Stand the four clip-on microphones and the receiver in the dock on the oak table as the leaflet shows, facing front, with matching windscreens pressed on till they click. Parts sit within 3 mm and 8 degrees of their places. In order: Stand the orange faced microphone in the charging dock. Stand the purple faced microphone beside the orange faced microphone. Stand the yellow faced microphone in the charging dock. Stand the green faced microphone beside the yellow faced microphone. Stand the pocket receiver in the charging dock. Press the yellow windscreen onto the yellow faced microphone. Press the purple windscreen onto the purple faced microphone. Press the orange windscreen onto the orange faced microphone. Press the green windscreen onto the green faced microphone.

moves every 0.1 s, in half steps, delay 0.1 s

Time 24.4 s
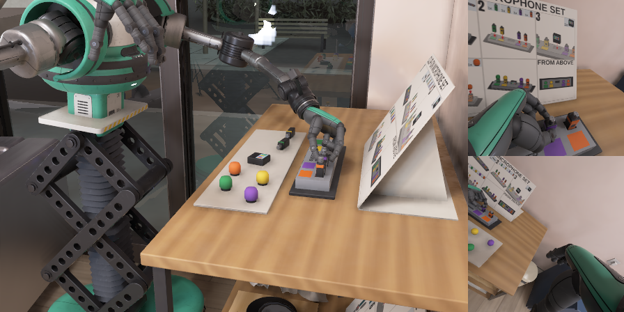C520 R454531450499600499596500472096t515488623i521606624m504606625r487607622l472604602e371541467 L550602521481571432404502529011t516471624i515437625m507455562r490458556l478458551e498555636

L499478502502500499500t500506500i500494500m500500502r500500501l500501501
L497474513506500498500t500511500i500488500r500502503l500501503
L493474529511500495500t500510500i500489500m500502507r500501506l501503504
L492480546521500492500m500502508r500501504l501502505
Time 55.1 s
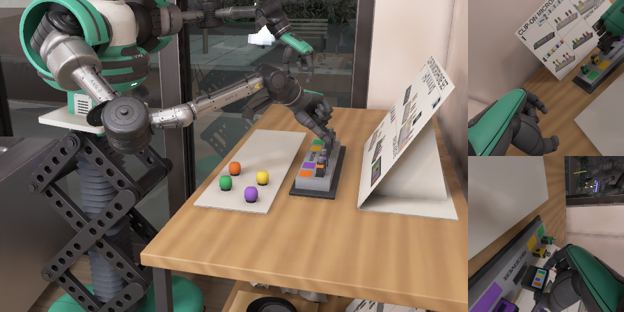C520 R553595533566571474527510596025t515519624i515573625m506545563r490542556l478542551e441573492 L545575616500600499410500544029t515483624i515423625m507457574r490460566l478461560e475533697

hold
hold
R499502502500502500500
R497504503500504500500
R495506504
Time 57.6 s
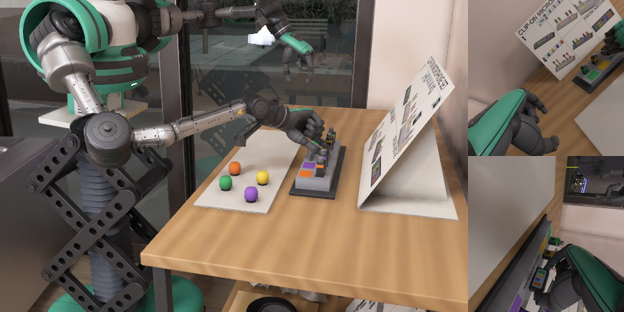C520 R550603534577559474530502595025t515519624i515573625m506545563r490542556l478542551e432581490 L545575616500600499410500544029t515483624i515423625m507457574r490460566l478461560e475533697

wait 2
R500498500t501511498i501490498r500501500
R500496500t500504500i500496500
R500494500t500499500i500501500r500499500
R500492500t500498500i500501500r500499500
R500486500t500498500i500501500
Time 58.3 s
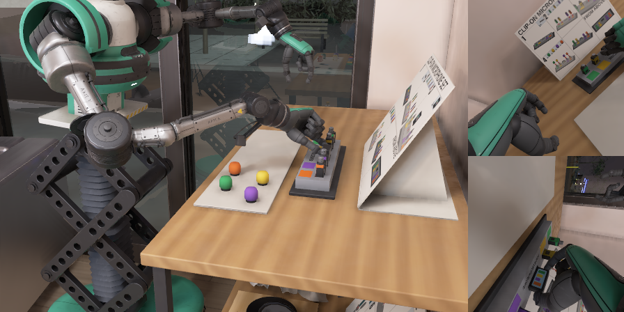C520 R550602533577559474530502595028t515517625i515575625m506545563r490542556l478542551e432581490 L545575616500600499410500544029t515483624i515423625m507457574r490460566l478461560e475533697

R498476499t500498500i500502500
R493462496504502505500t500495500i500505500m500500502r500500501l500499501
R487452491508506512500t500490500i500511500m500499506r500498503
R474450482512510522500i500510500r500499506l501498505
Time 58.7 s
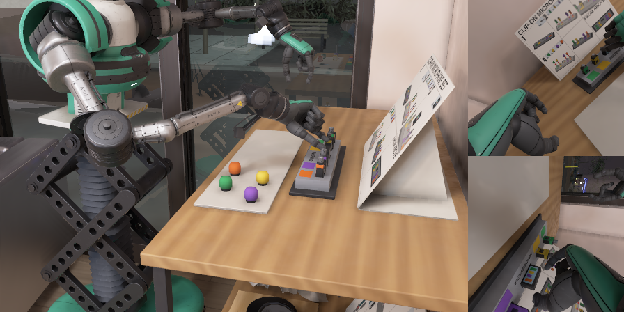C520 R549596533574562474532501595035t515512625i515580625m506544565r490541557l478541551e433579489 L545575616500600499410500544029t515483624i515423625m507457574r490460566l478461560e475533697

R464458475516514529500i500507500m500500506l501499504
R454468469517516533500m500500506r500500503l501499506
R451480466517514531500r500500502l500499504
R456492469515512525500r500500502l500499504
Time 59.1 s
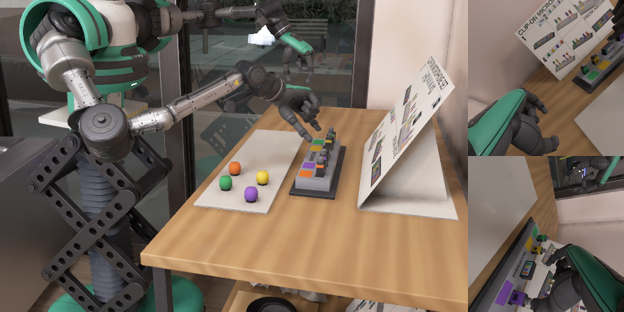C520 R540589527557578475542498591044t515506625i515587625m506544573r490540563l479539558e431575484 L545575616500600499410500544029t515483624i515423625m507457574r490460566l478461560e475533697

R464504475511508518500m500500501r500500502l500500502
R477506486505504511500r500500502
Rr500500502
hold
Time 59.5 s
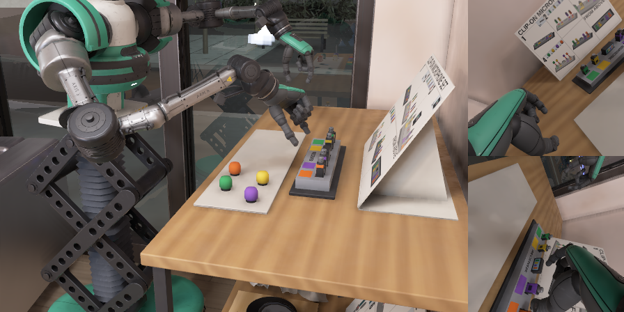C520 R534590523549584477546497589044t515506625i515587625m506544574r490540565l479539560e429574482 L545575616500600499410500544029t515483624i515423625m507457574r490460566l478461560e475533697

hold
hold
Rt500498500i501503500m500500504
Rt500492500i504510500m499505522
Rt500486499i506512500m498527543
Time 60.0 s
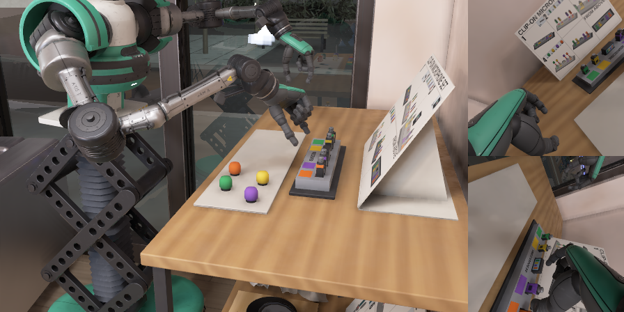C520 R535590523549584477546497589048t515504625i516591626m506543581r490540566l479539560e429574482 L545575616500600499410500544029t515483624i515423625m507457574r490460566l478461560e475533697

Rt500484499i506512500m499552545
Ri505507500m499555528
Ri504506499m502538508
Ri502503499m502517500
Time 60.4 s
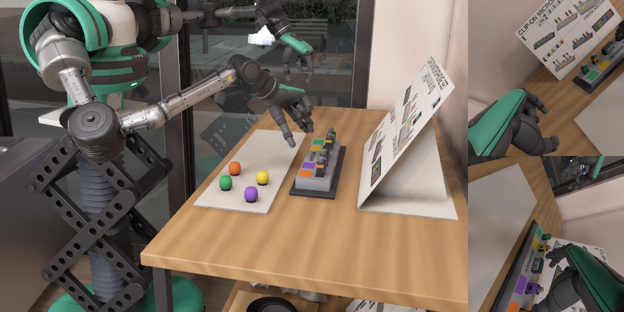C520 R535590523549584477546497589096t515488623i523603625m505600626r490540566l479539560e429574482 L545575616500600499410500544029t515483624i515423625m507457574r490460566l478461560e475533697

hold
hold
R498500499501502502500t500503501i500499500m500499500
R487500489504504507500t500510501i500494500m500494500
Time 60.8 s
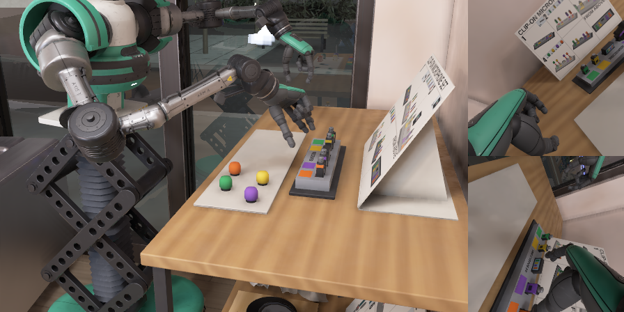C520 R535590523549584477546498589096t515489623i524603625m506606625r490540566l479539560e429574482 L545575616500600499410500544029t515483624i515423625m507457574r490460566l478461560e475533697

R474500480510508514500t500515501i500490500m500488500
R460502469515512523500i500491499m500488500
R453504463517514531500t500510500i500490500m500488500
R449508458518516535500i500489500m500488500
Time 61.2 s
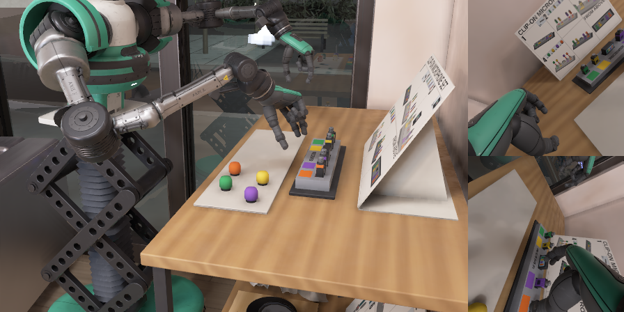C520 R527591518534592482553497584073t515504624i523591625m506592625r490540566l479539560e425573479 L545575616500600499410500544029t515483624i515423625m507457574r490460566l478461560e475533697

R450512460520516534500t500507500i500495500m500490500
R450518462519516532500t500505500i500496500m500495500
R453524463519516532500i500497500m500497500
R463528471516514529500t500502500
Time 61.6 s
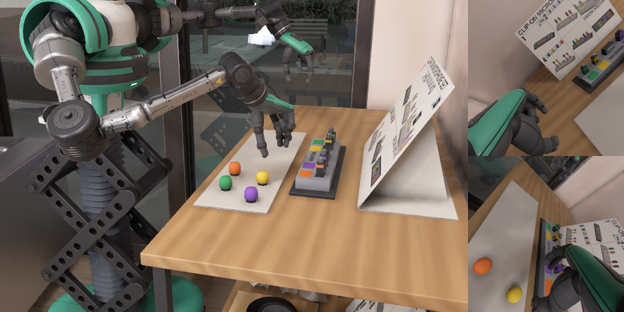C520 R516595510511599492564499577058t515511625i523583626m506583625r490540566l479539560e420571476 L545575616500600499410500544029t515483624i515423625m507457574r490460566l478461560e475533697

R475530478513510523500i500499500
R487520489506506513500t500504500i500498500m500498500
Rt500501500i501500500m500500499
Rm500501500
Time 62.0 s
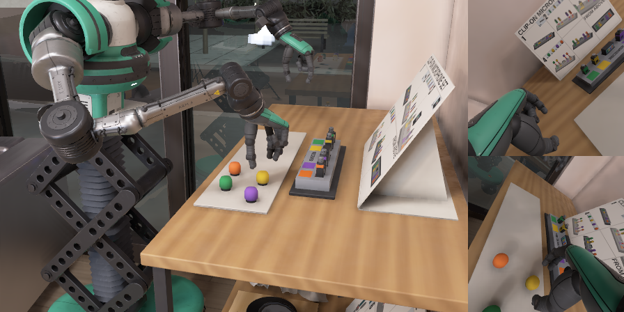C520 R512599508500600497568502574053t515513625i524581625m506581625r490540566l479539560e418571475 L545575616500600499410500544029t515483624i515423625m507457574r490460566l478461560e475533697

Ri500501500m500501500
R500502500t500502500i500497500m500497500
R500510500501500502500t500505500i500495500m500495500
R499520502i500495500m500495500
R499526502t500504500i500495500m500495500
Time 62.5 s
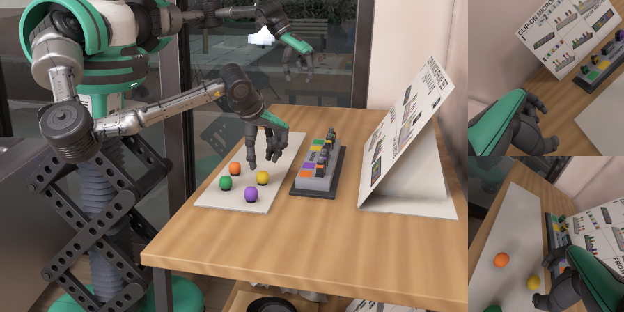C520 R512601508499600497568502574046t515516625i524577626m506578625r490540566l479539560e418572476 L545575616500600499410500544029t515483624i515423625m507457574r490460566l478461560e475533697

R499530502501500502500t500504500i500495500m500495500
R499528502t500504500i500495500m500495500
R498526501t500504500i500494500m500495500
R500518500t500504500i500494500m500495500
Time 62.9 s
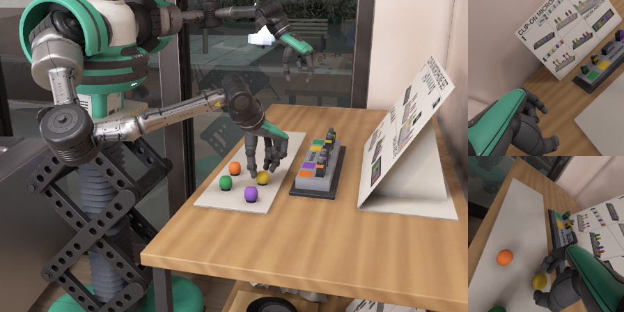C520 R511607508498600498568503574036t515521625i524571626m506572625r490540566l479539560e417574477 L545575616500600499410500544029t515483624i515423625m507457574r490460566l478461560e475533697

R500510500t500505500i500494500m500495500
R500504500t500505500i500494500m500495500
Rt500505500i500494500m500495500
Rt500505500i500494500m500495500
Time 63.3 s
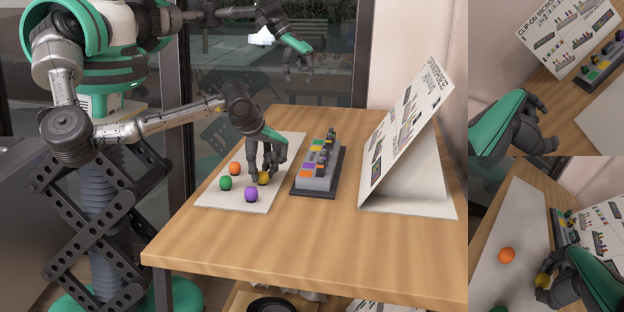C520 R511609508498600498568503574025t515525625i524564626m506566625r490540566l479539560e417574477 L545575616500600499410500544029t515483624i515423625m507457574r490460566l478461560e475533697

Rt500502500i500499500m500499500
Rt501515496i498494498m500494498r500500499l500500499
Rt502529490i497487495m499488495r500500497l500500497
R501496502t504537484i497482493m499483492l501500497
R503484503t504535485r500500497
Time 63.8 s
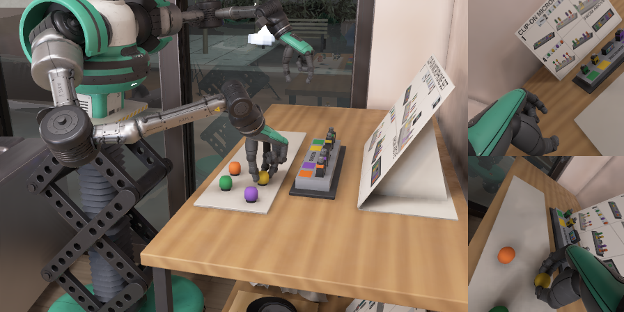C520 R511608508498600498568503574020t515528624i523562626m506565626r490540564l478539558e417574477 L545575616500600499410500544029t515483624i515423625m507457574r490460566l478461560e475533697

R509468510t504535485i497481493m500481491r500500497l501501498
R528450526l500500498
R550440544r500500497l500500498
R569440562500498500500r500500497l500500498
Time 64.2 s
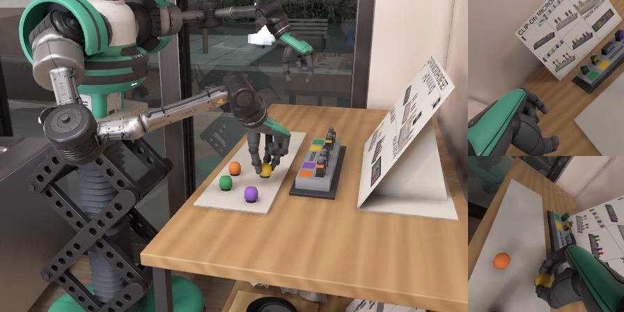C520 R515601512499600498568503574020t515529624i524562626m506565625r490540561l479540555e425573479 L545575616500600499410500544029t515483624i515423625m507457574r490460566l478461560e475533697

R578450572
R583462577r500501498l500501498 L500500500
R584468579502498499500
R586476578
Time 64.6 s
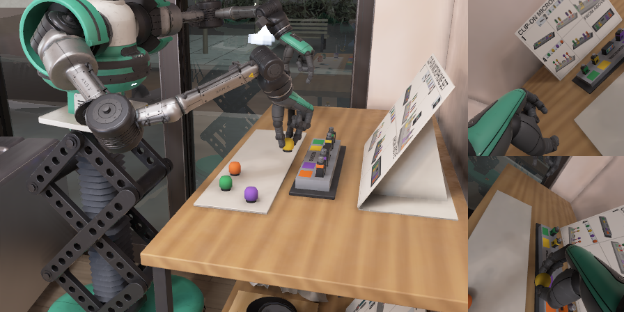C520 R531592526498600498567503574020t515529624i523562626m507565625r491541558l479540553e444568490 L545575616500600499410500544029t515483624i515423625m507457574r490460566l478461560e475533697

R586482578r499501498l500501498
R583490577
R578496574499500498500
R562500558r500502499
